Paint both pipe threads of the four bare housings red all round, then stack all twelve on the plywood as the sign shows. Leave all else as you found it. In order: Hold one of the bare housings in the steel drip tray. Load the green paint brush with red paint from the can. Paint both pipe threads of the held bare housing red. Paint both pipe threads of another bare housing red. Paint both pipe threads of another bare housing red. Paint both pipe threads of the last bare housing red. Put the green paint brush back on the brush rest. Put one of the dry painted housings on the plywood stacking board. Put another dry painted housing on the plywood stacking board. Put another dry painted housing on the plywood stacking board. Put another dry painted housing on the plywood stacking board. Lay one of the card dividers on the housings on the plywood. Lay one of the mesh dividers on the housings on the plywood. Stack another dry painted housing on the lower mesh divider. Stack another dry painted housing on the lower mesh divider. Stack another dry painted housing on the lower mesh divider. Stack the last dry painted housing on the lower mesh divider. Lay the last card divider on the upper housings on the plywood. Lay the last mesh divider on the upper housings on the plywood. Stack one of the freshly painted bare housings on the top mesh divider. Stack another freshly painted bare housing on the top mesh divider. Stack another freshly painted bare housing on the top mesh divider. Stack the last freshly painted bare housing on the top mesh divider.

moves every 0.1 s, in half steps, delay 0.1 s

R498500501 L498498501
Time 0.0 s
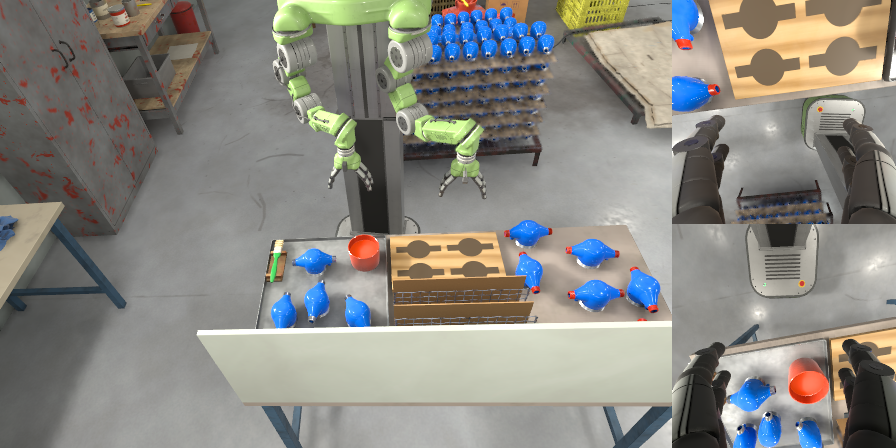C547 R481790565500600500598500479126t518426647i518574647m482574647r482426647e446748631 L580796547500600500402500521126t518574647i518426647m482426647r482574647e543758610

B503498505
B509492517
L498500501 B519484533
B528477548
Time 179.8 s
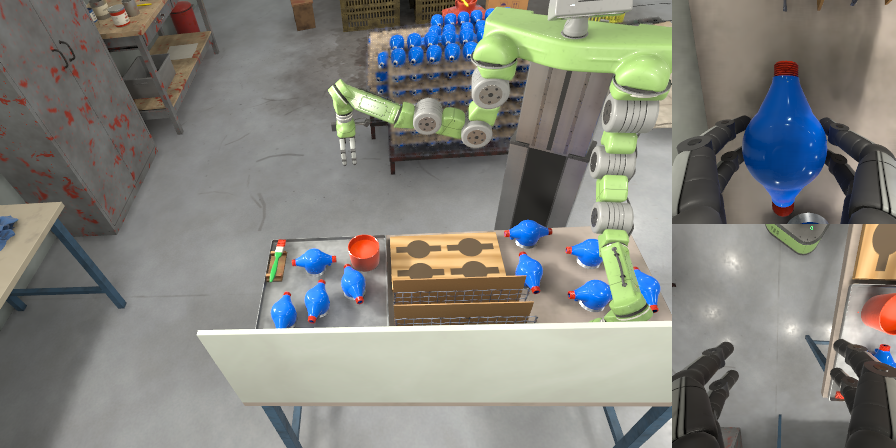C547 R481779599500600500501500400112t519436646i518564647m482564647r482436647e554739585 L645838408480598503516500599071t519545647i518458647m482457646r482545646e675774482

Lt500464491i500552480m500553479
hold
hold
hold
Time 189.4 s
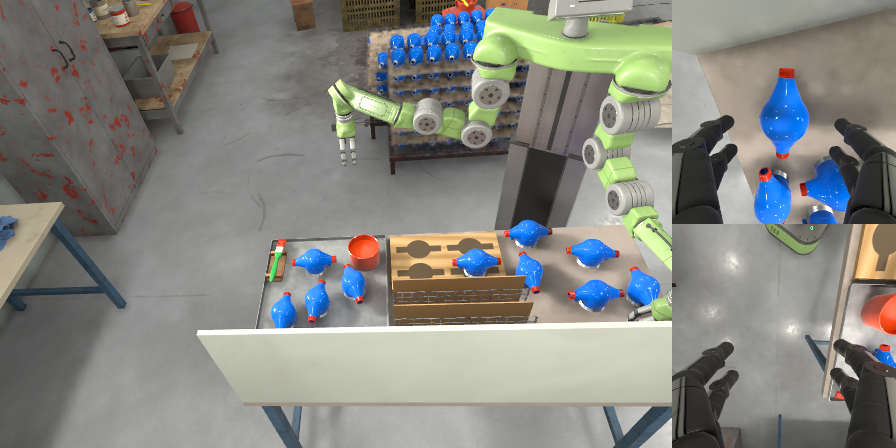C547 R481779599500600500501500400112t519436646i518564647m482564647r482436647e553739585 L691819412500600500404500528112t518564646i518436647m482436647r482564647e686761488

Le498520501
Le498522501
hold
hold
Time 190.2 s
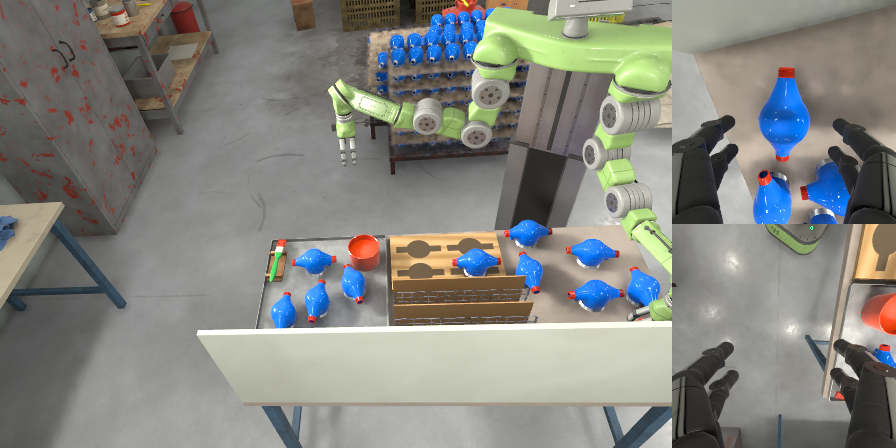C547 R481779599500600500501500400112t519436646i518564647m482564647r482436647e553739585 L691822412500600500404500529102t518558647i518440647m482441647r482559647e686765489

L502564503t500494500i500511500m500511500r500488500
L501560502t500496500i500511500m500512500r500488500
L501548502t500496500i500511500m500512500r500489500
L501534502t500494500i500510500m500505500r500495500
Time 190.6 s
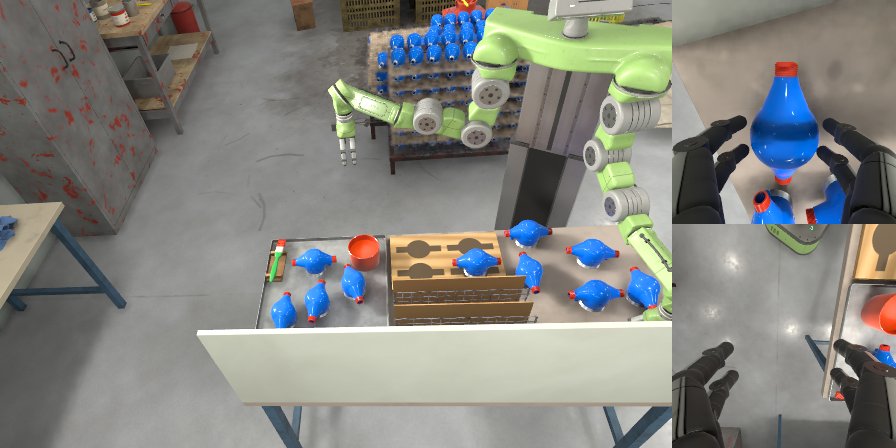C547 R481779599500600500501500400112t519436646i518564647m482564647r482436647e553739585 L691835412500600501405500530080t518549647i518454647m482454647r482545647e686769489

L503516500t500492500i500499500m500499500r500501500
Lt500491500m500499500
Lt500491499i500520497m500521497r500479497
Lt500477496i500543489m500542489r500459490
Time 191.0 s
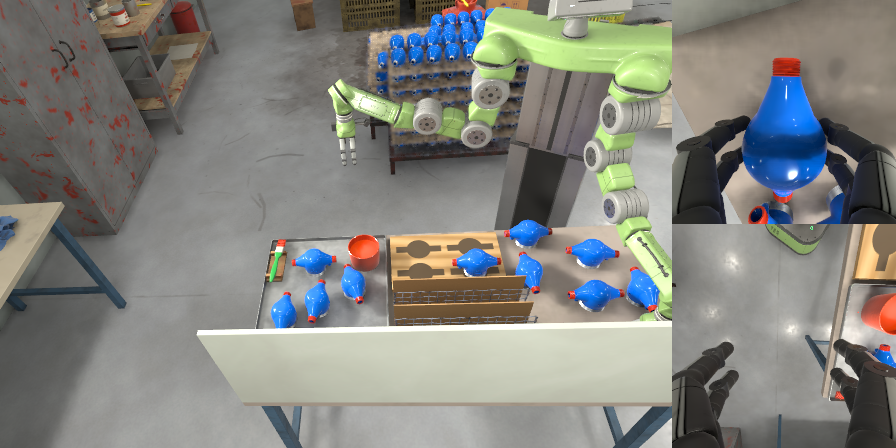C547 R481779599500600500501500400112t519436646i518564647m482564647r482436647e553739585 L691838412500600500405500530074t518544647i518454647m482455647r482545647e686769489

Lt500465491i500557478m500557478r500446480
Li500555479m500554479
hold
Li500553479
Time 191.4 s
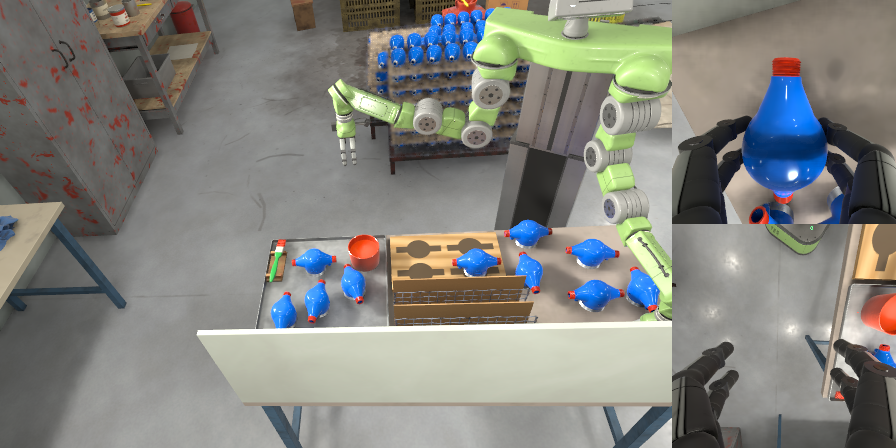C547 R481779599500600500501500400112t519436646i518564647m482564647r482436647e553739585 L691839412500600500405500530069t519543646i518458647m482458646r482543646e686770489

hold
hold
L500482500
L500464500
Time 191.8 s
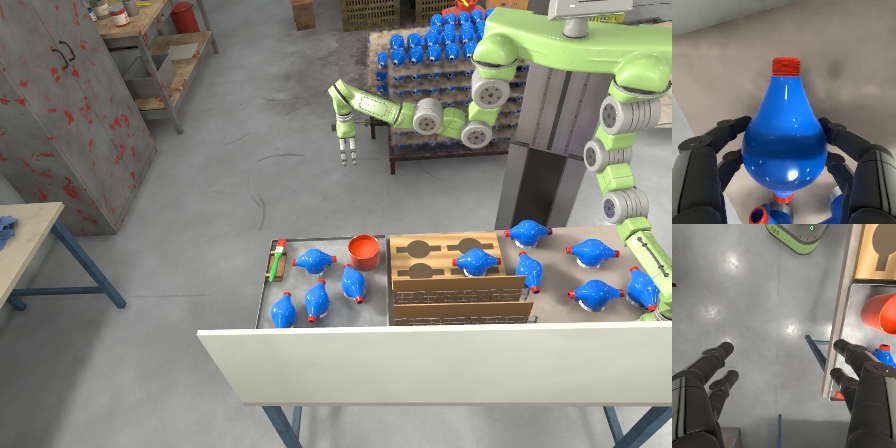C547 R481779599500600500501500400112t519436646i518564647m482564647r482436647e553739585 L691838413500600501405500530069t519543646i518458647m482458646r482543646e686769489

L496442498497500500500e498488501
L487432500e496484501
L468434497500504500500e491482494
L447442493500510500500e484482489
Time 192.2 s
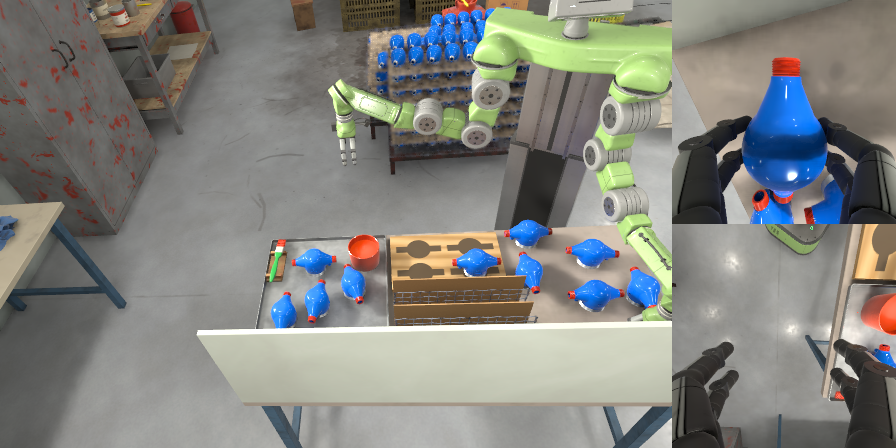C547 R481779599500600500501500400112t519436646i518564647m482564647r482436647e554739585 L689828412500600499405501531069t519543646i518458647m482458646r482543646e685766489

Re500502500 L425452494500514500500e477480490
L409454496500516500500
L400458508501520502500
L401462518501522502500
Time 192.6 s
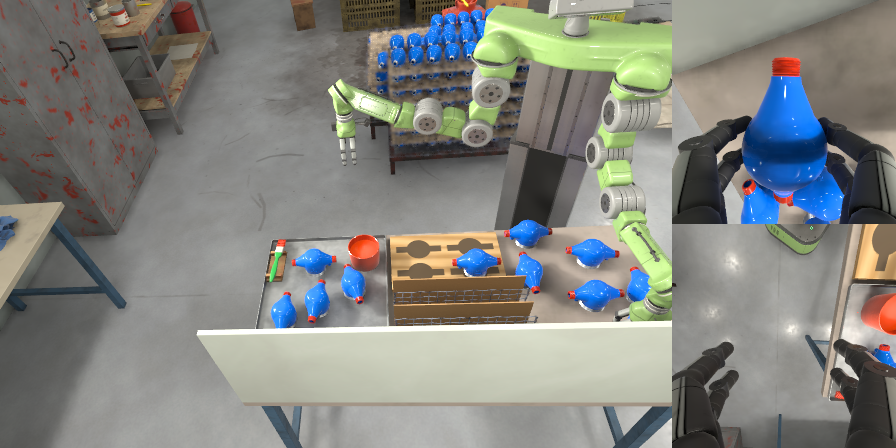C547 R481779598500600500501500400112t519436646i518564647m482564647r482436647e554739585 L672819411501600499409501540069t519543646i518458647m482458646r482543646e679762488

L403466534501522502500
L408470547498522501500
L417474563500524503500
L426478574501526502500
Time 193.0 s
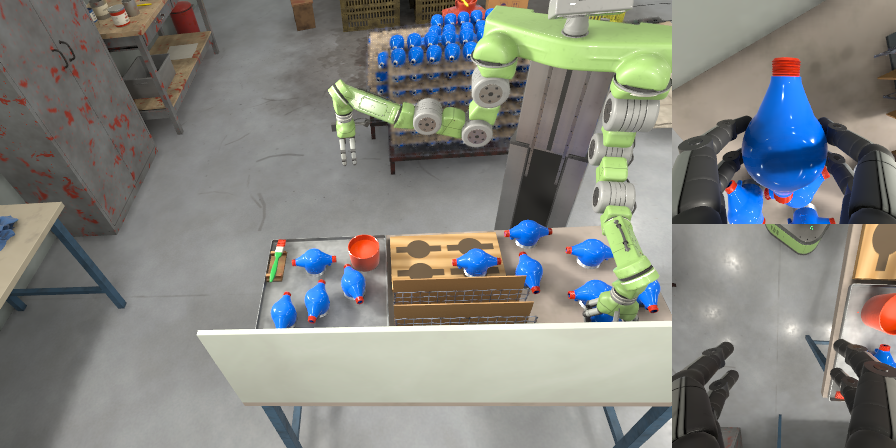C547 R481779599500600500501500400112t519436646i518564647m482564647r482436647e554739585 L652813418501600499416501555069t519543646i518458647m482458646r482543646e674760494

L436480584501526502500
L445484592501524502500e502508556
L454486598501524502500e508516557
L459490601503524500500e514512558
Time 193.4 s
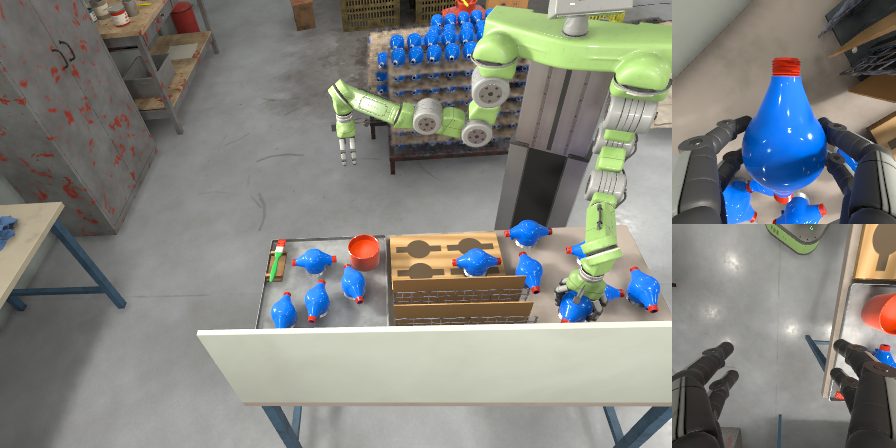C547 R481779599500600500501500400112t519436646i518564647m482564647r482436647e553739585 L639809436500600499428501569069t519543646i518458647m482458646r482543646e675762506

L463490601503524500500e518508554
R503498500 L466494604503522500500
L469494604501522502500
L470496606501524502500
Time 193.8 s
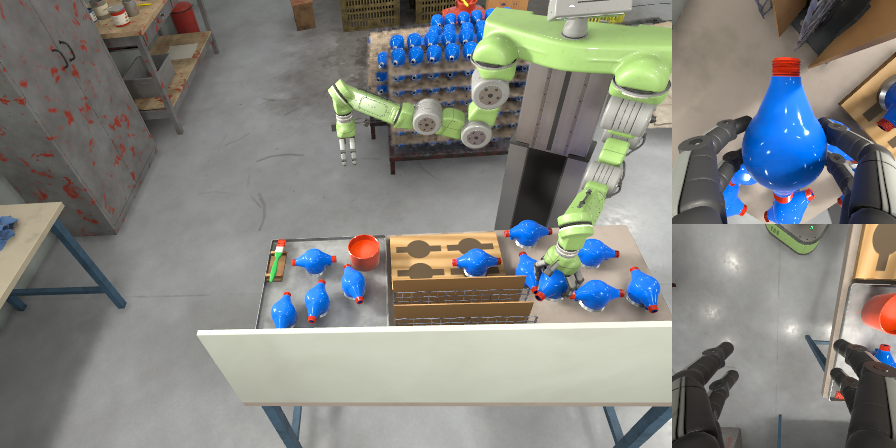C547 R481779599500600500501500400112t519436646i518564647m482564647r482436647e553739585 L630808457500600499440501580069t519543646i518458647m482458646r482543646e679763517

L470498606503524500500
L470498606503524500500
L467500603503524500500
L465502602503524500500
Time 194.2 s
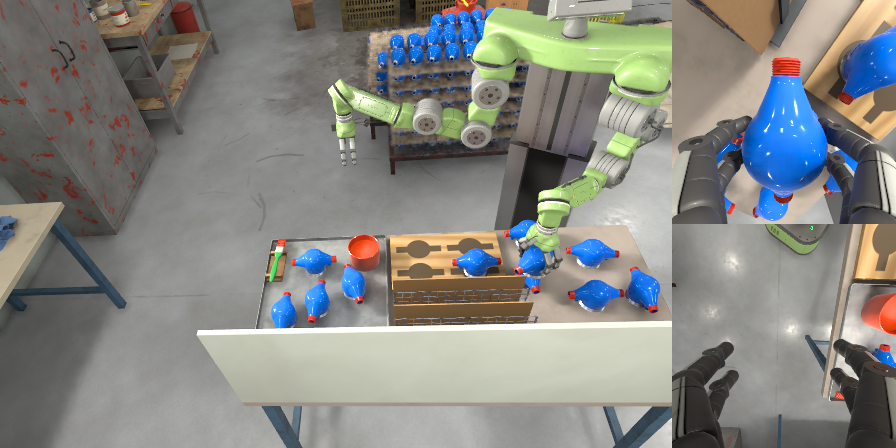C547 R481779599500600500501500400112t519436646i518564647m482564647r482436647e553739585 L623808479500600499455501590069t519543646i518458647m482458646r482543646e686761523

L458504600503524500500
L455504599501526502500
L449506594501526502500
L442510592503526500500
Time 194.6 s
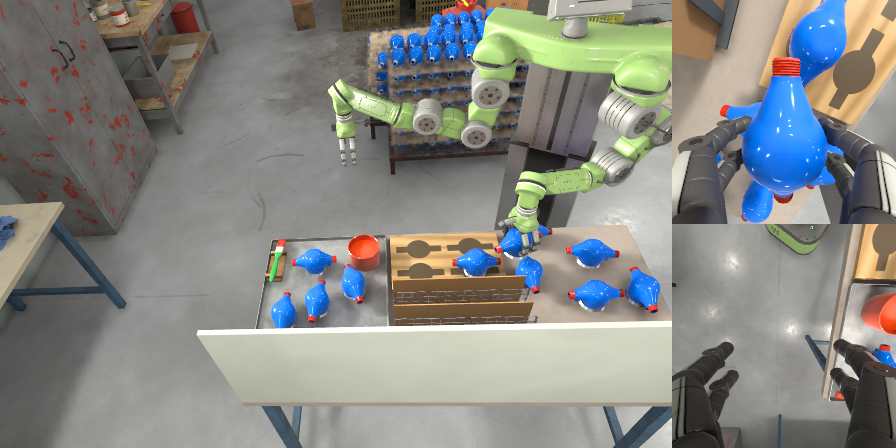C547 R481779599500600500501500400112t519436646i518564647m482564647r482436647e553739585 L614810500500600498473502596069t519543646i518458647m482458646r482543646e686761522

L434514585503528500500
L428516577501530502500
L426520564502528503500
L427524553502526503500
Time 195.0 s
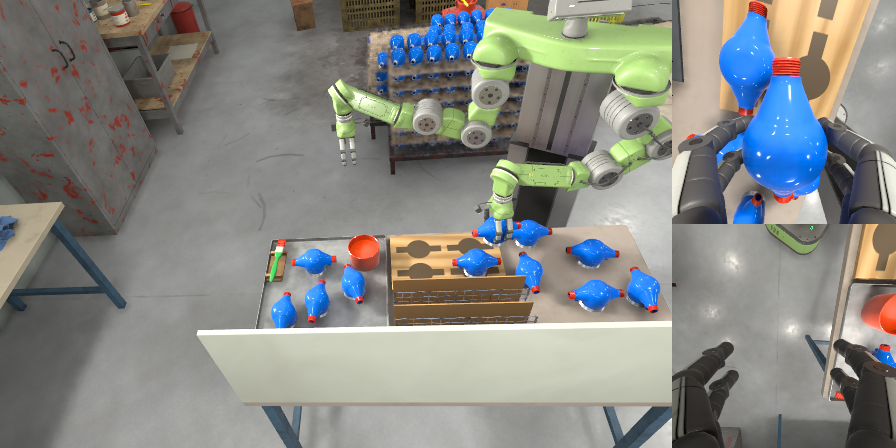C547 R481779599500600500501500400112t519436646i518564647m482564647r482436647e553739585 L597814518500600499495501600069t519543646i518458647m482458646r482543646e674762521

L441528538501522502500
L457528525501516502500
L477528513
L491526504
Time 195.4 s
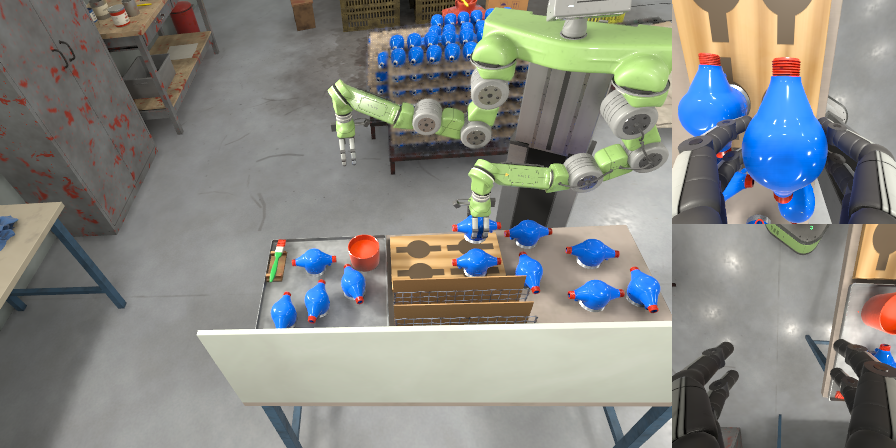C547 R481779599500600500501500400112t519436646i518564647m482564647r482436647e554739585 L587821524500600500507500600069t519543646i518458647m482458646r482543646e665764522

L500516500
L502504499i501553479m501553479r501447480
Li501553479m501553479r501447480
Li501553479m501553479r501447480
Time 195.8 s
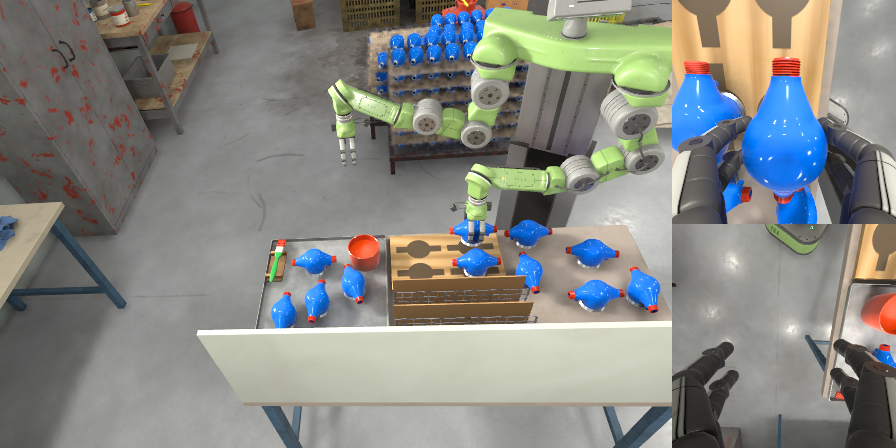C547 R481779599500600500501500400112t519436646i518564647m482564647r482436647e554739585 L587824524500600500507500600069t519543646i518458647m482458646r482543646e664765522

Li501553479m501553479r501447480
Li501553479m501553479r501447480
L503496500i501553479m501553479r501447480
L503508500i501553479m501553479r501447480
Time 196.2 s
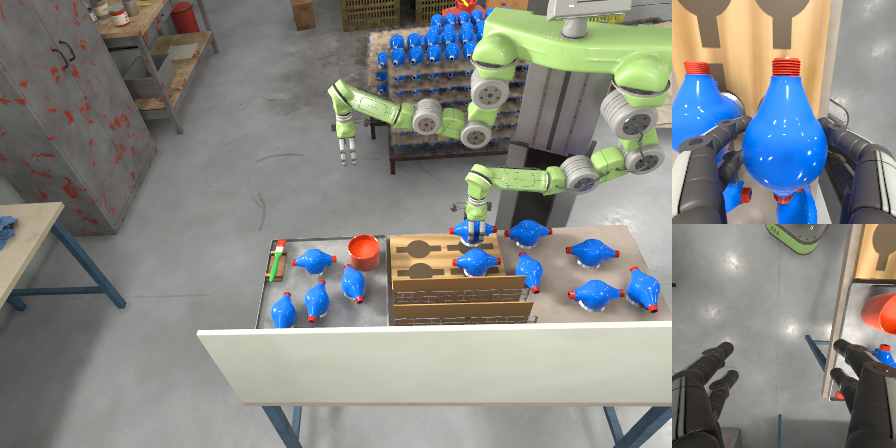C547 R481779599500600500501500400112t519436646i518564647m482564647r482436647e554739585 L587824524500600500506500600069t519543646i518458647m482458646r482543646e665765522

L503520500500502500500i501553479m501553479r501447480
L502532499i501553479m501553479r501447480
L500538500i501553479m501553479r501447480
L503532500i501553479m501553479r501447480
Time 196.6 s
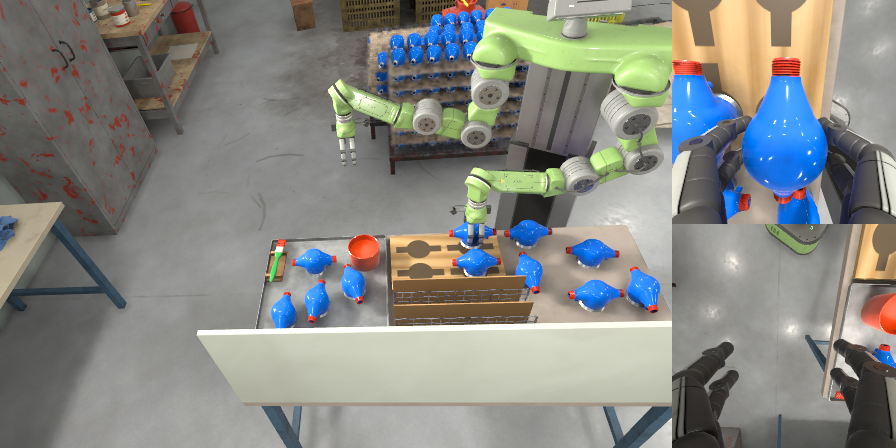C547 R481779599500600500501500400112t519436646i518564647m482564647r482436647e554739585 L587829524500600500507500600069t519543646i518458647m482458646r482543646e664768522

L503518500i502553479m502553479r502447480
L503506500i502553479m502553479r502447480
Li502553479m502553479r502447480
Li502553479m502553479r502447480
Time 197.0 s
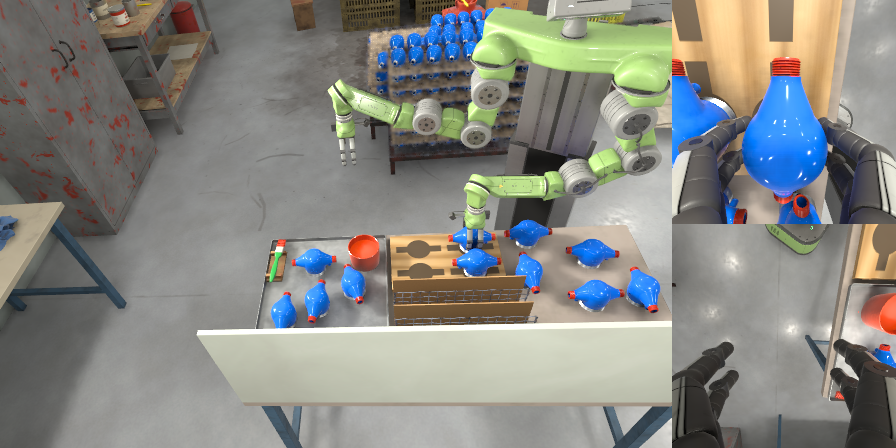C547 R481779599500600500501500400112t519436646i518564647m482564647r482436647e554739585 L587834524500600500507500600069t519543646i518458647m482458646r482543646e664769522

Li502553479m502553479r502447480
L501498502t499473495i501542488m501542488r501458488
L501496502t500491499i501515498m501515498r501485498
L503492500t500501500i500499500m500500501r500501500
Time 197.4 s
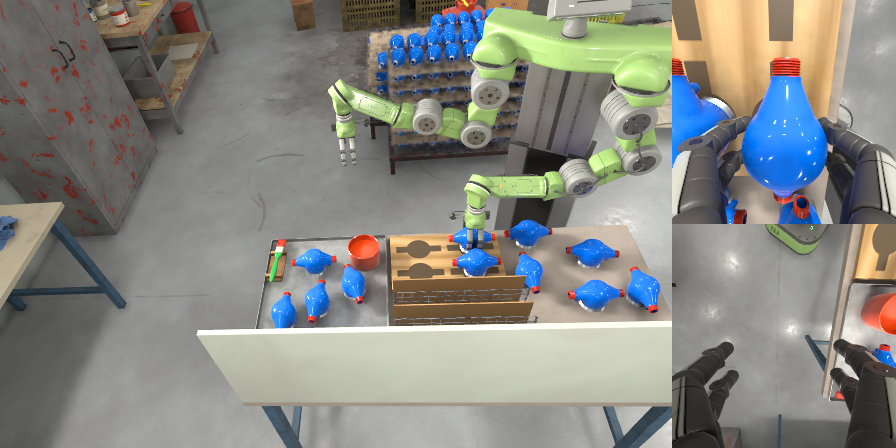C547 R481779599500600500501500400112t519436646i518564647m482564647r482436647e554739585 L587834524500600500507500600070t519544646i518457647m482458646r482543646e664769522

L503488500t500501500i500499500m500499500r500501500
L503480500t500501500i500499500m500499500r500501500
L503474500t500502500i500499500m500499500r500501500
L503468500t500505500i500495500m500495500r500505500
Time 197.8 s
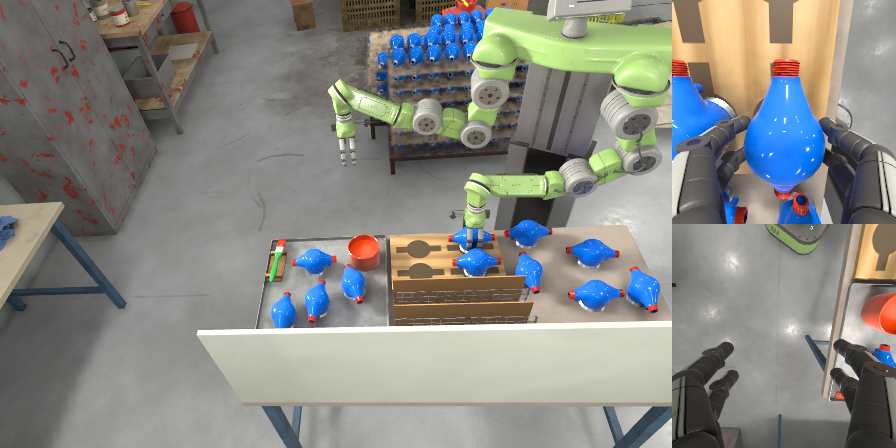C547 R481779599500600500501500400112t519436646i518564647m482564647r482436647e554739585 L587830524500600500507500600076t519546646i518455647m482455647r482546646e664768522

L503452500t500511500i500489500m500488500r500511500
L504438499t500514500i500485500m500484500r500515500
L503430500t500513500i500485500m500485500r500514500
L503432500e493478500
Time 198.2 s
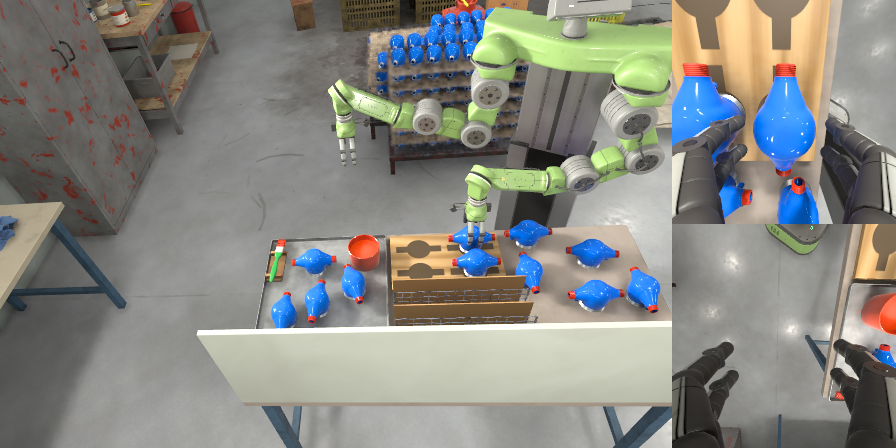C547 R481779599500600500501500400112t519436646i518564647m482564647r482436647e553739585 L587821524499600500507500600099t519559646i518443647m482443647r482558647e664763522

L503446500e493488500
L503462500e493494500
L503480500
hold
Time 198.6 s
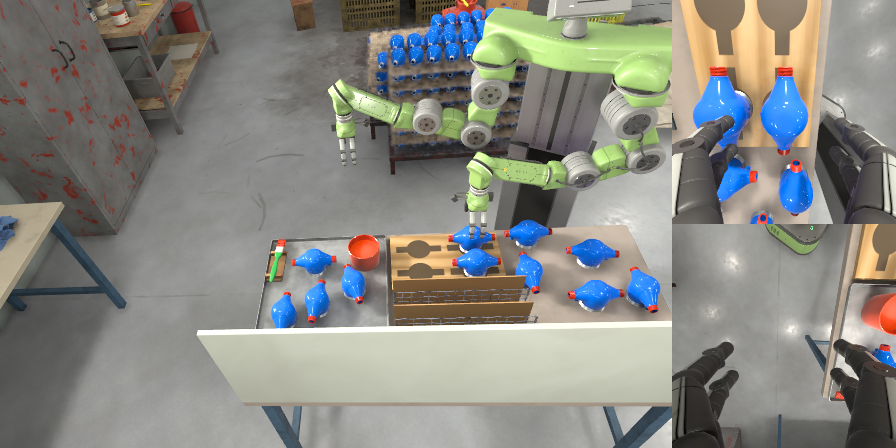C547 R481779599500600500501500400112t519436646i518564647m482564647r482436647e553739585 L587810524499600500507500600112t519564646i518436647m482436647r482564647e663761522

hold
hold
B499498499
B497491495
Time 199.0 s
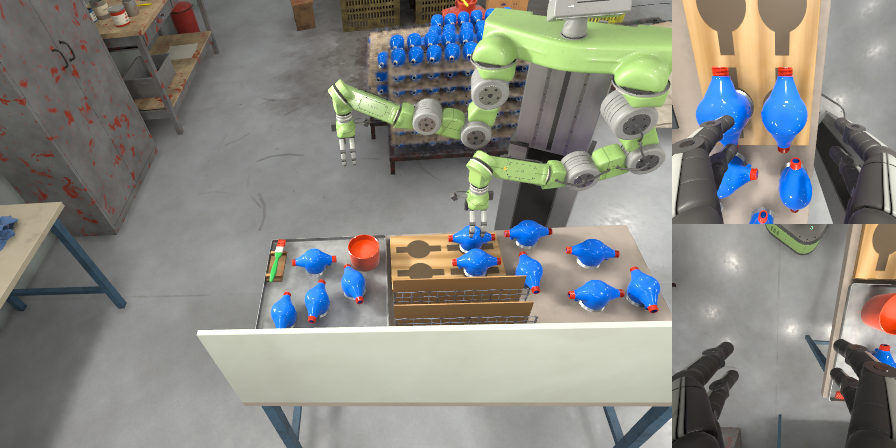C547 R481779599500600500500500400112t519436646i518564647m482564647r482436647e553739585 L587810524500600500507500600112t519564646i518436647m482436647r482564647e663761522

B493482488
B489472482
B485463476
B482455472
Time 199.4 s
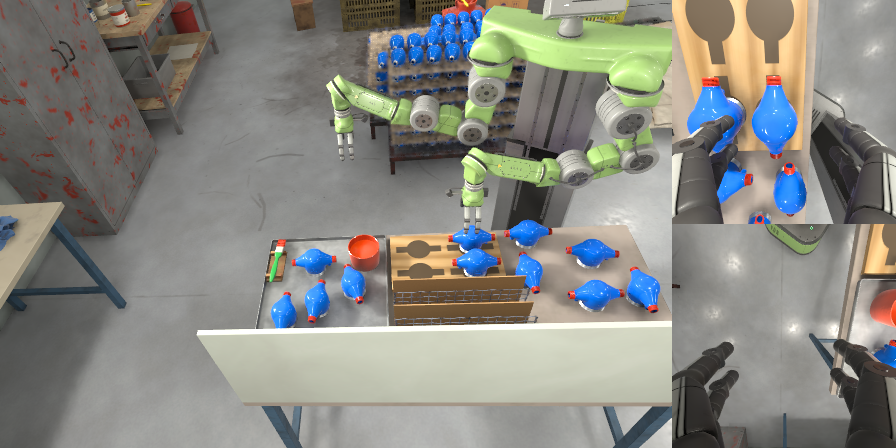C547 R478778612500600501497501400112t519436646i518564647m482564647r482436647e548739599 L581810533500600500511500599112t519564646i518436647m482436647r482564647e654761531

B480450468
B479448466
B478446465
B478446465
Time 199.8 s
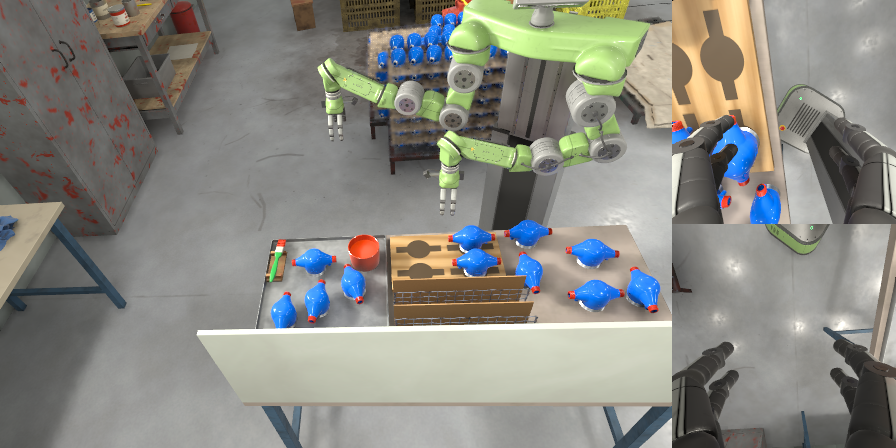C547 R469779653500600500486500401112t519436646i518564647m482564647r482436647e539739628 L562810564500600500522500598112t519564646i518436647m482436647r482564647e638761551

B478448466
B480452468
B482456472
B486464477
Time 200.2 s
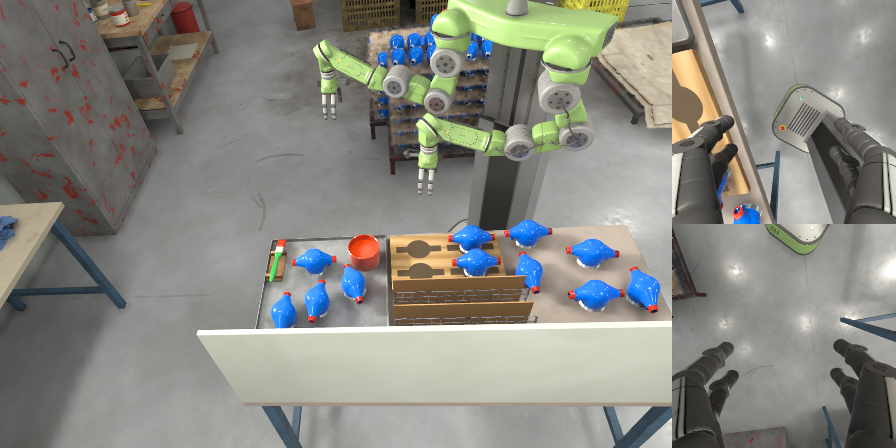C547 R465779688500600500477500403112t519436646i518564647m482564647r482436647e533739657 L550810591500600500531500595112t519564646i518436647m482436647r482564647e624761570

B489472482
B493482487
B497491494
hold
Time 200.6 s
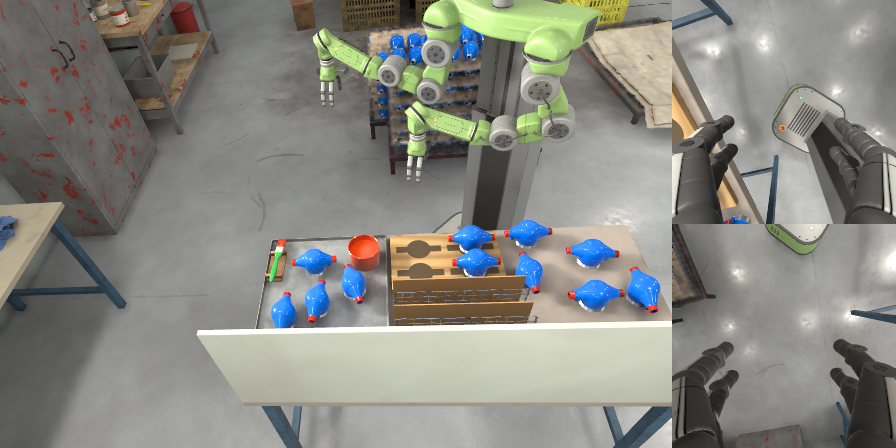C547 R465779703500600500473500404112t519436646i518564647m482564647r482436647e531739669 L546810602500600500534500594112t519564646i518436647m482436647r482564647e620761579

hold
hold
hold
hold
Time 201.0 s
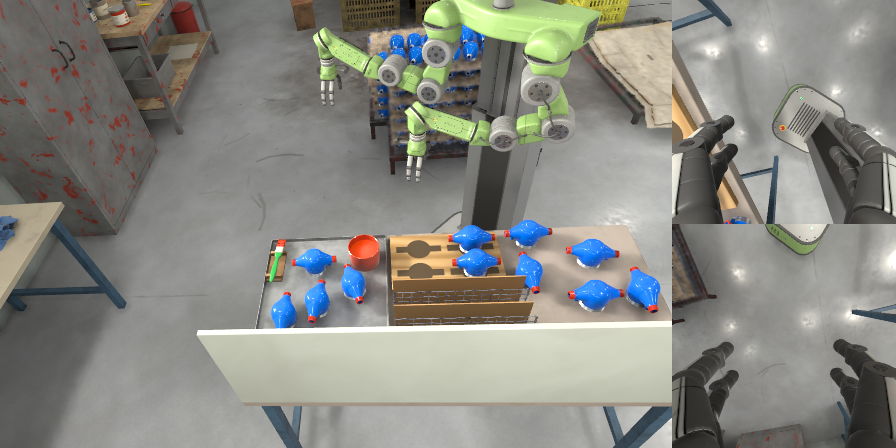C547 R465779702500600500473500404112t519436646i518564647m482564647r482436647e531739669 L546810601500600500534500594112t519564646i518436647m482436647r482564647e619761579

hold
hold
hold
L504498479500502500500
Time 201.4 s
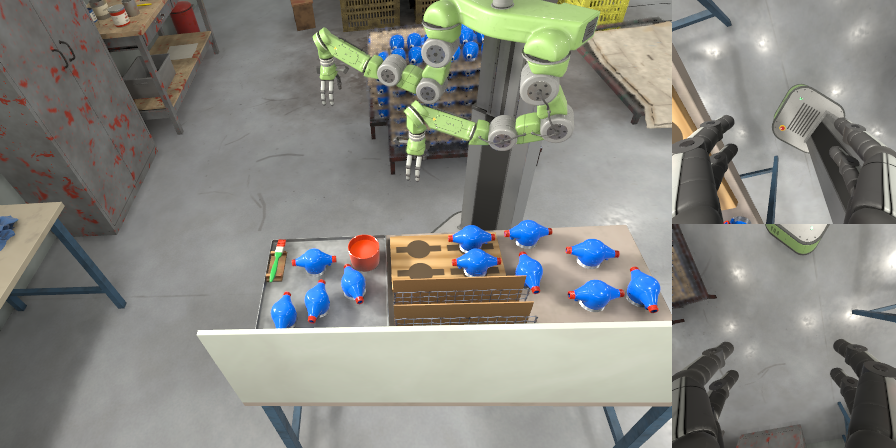C547 R465779702500600500473500404112t519436646i518564647m482564647r482436647e531739669 L546810602500600500534500594112t519564646i518436647m482436647r482564646e619761579

L504498462500504500500
L504496436500508500500
L506494415500512500500
L508496398500514500500
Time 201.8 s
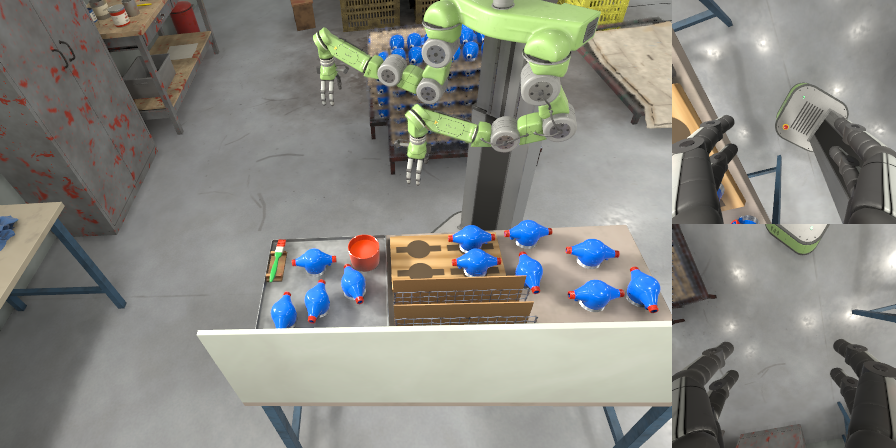C547 R465779702500600500473500404112t519436646i518564647m482564647r482436647e531739669 L547810592500600500538500592112t519564646i518436647m482436647r482564646e621761576

L512496393498516501500
L515496391498516501500
L517496390498516501500
L518494391497514500500
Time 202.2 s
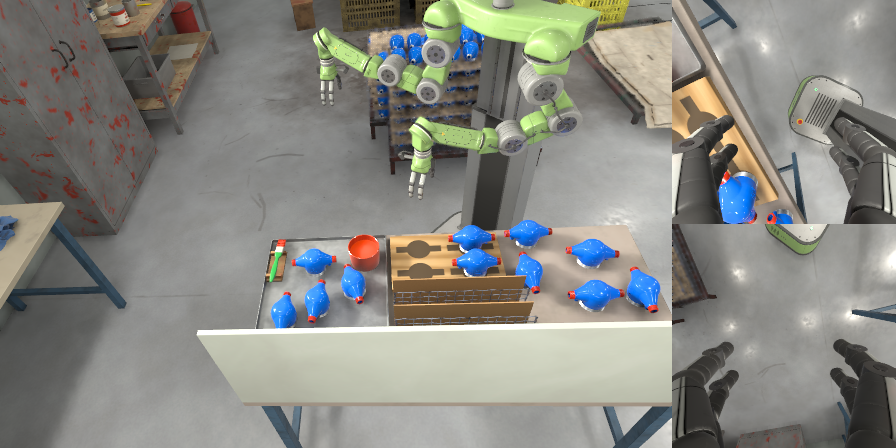C547 R465779702500600500473500404112t519436646i518564647m482564647r482436647e531739669 L548809569499600501548500587112t519564646i518436647m482436647r482564646e625763572

L522496393497514500500
L525494393498516501500
R503498500 L528494391500516500500
L532496393499516498500
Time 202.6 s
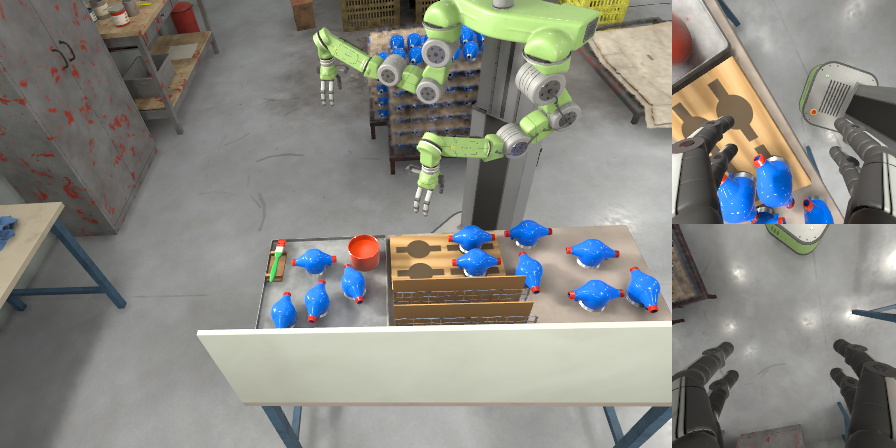C547 R465779702500600500473500404112t519436646i518564647m482564647r482436647e531739669 L553808547499600501558500581112t519564646i518436647m482436647r482564646e625763568

L536496395497514500500
L540496397497516500500
L543494397497516500500
L548496401497516500500
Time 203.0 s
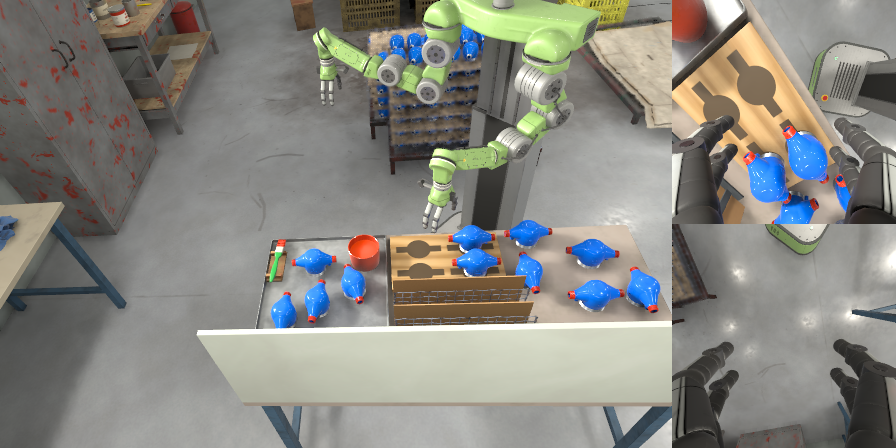C547 R465779702500600500473500404112t519436646i518564647m482564647r482436647e531739669 L561807522500600501568499573112t519564646i518436647m482436647r482564646e623764563

L552496403498516501500
L556496405498516501500
L563496407497518500500
L568496411499518498500
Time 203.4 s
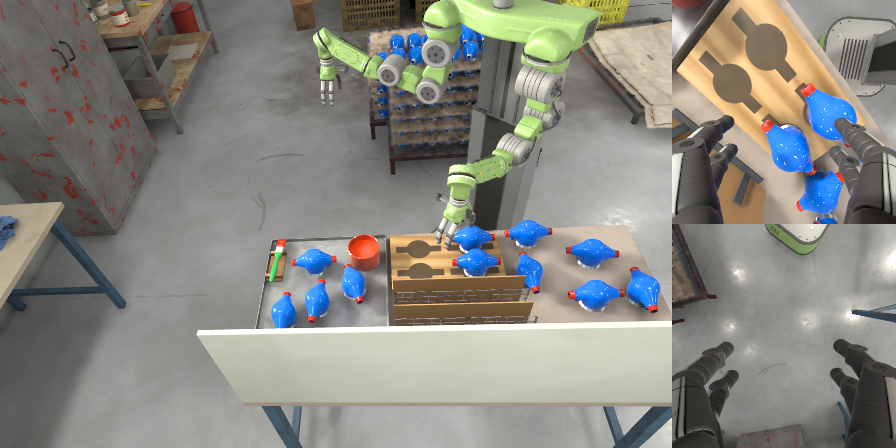C547 R465779702500600500473500404112t519436646i518564647m482564647r482436647e531739669 L571807504499600501575500566112t519564646i518436647m482436647r482564646e623765556

L572496416499516498500
L575496420497516500500
L580498424497518500500
L586498427499518498500
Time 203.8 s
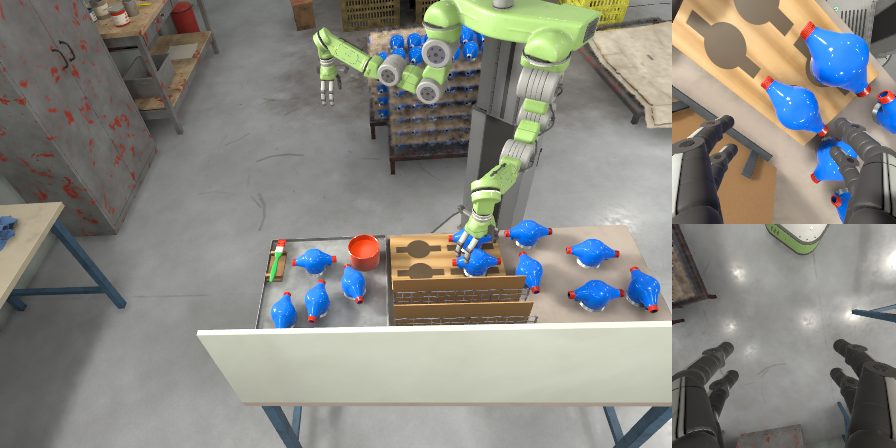C547 R465779702500600500473500404112t519436646i518564647m482564647r482436647e531739669 L586806487499600501583500556112t519564646i518436647m482436647r482564646e625765549

L589498432499518498500e517492469
L594500439499518498500
L596500445497516500500
L600500449497516500500
